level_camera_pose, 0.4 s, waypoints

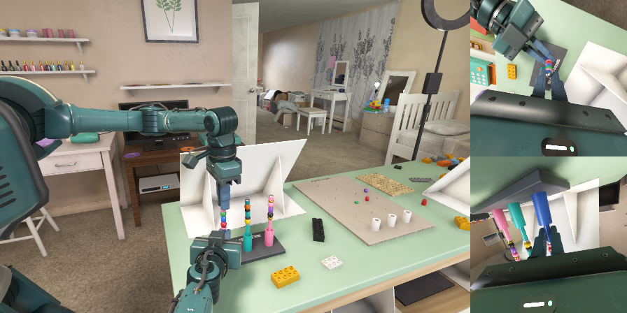R -31 423 552, 14 21 97, -99 0 14, 10. L -31 329 554, 1 100 0, -41 0 91, 12. Base. Camera 504, 0 35 94, 100 1 0
R492606388514521597401500514010 L492582388501600500459500591012 B500500500

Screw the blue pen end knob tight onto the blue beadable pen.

R492606388514522597401499514000 L492582389500600500547500588000
